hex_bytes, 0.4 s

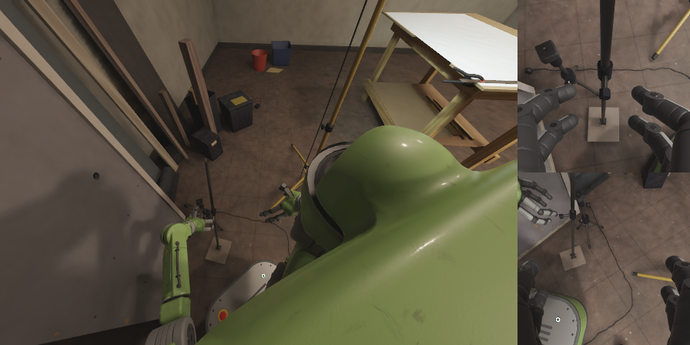R 68 659 317, -53 77 35, 58 2 82, 126, tips 18 -74 147, 18 74 147, -18 74 147, -18 -74 147. L -274 854 321, 14 83 54, 97 0 -25, 57, tips 18 36 147, 18 -37 147, -18 -37 147, -18 36 147. Camera 1321, 0 81 59, 100 0 0

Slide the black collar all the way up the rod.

7ED8058158008008000008008008008008008008008008008008008007F48018168008008008B7800800800800800800800800800800800800
